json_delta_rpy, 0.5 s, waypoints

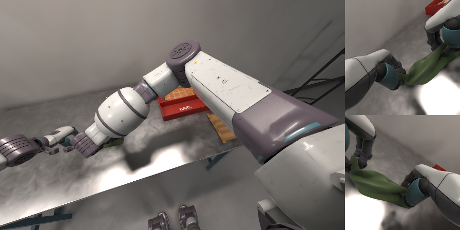R 530 237 34, 2 0 -100, 99 -13 2, 0, tips 22 51 150, 30 71 153, 6 71 152. L 541 408 45, -1 -4 -100, -98 19 1, 0, tips 14 -52 151, 32 -63 153, 5 -71 155. Base. Head -14 54. Camera 163 -18 673, 56 -14 -81, -25 -97 0

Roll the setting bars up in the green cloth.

{"right": {"position": {"x": 4.5, "y": -1.0, "z": -0.6}, "rotation": {"roll": 0.2, "pitch": 0.0, "yaw": 0.0}, "thumb": {"thumb_x": 2.9, "thumb_y": 22.8, "thumb_z": -9.5}, "index": {"index_x": -0.9, "index_y": -17.4, "index_z": -6.6}, "middle": {"middle_x": 1.2, "middle_y": -7.3, "middle_z": -1.8}}, "left": {"position": {"x": 0.0, "y": 0.1, "z": -1.2}, "rotation": {"roll": 0.0, "pitch": 0.1, "yaw": 0.0}, "thumb": {"thumb_x": 9.0, "thumb_y": -21.1, "thumb_z": -7.8}, "index": {"index_x": -3.1, "index_y": 12.6, "index_z": -4.8}, "middle": {"middle_x": 1.8, "middle_y": 10.9, "middle_z": -4.9}}, "base": {"forward": 0.0, "left": 0.1, "turn_left": 0.0}, "head": {"pan": 0.1, "tilt": 0.0}}
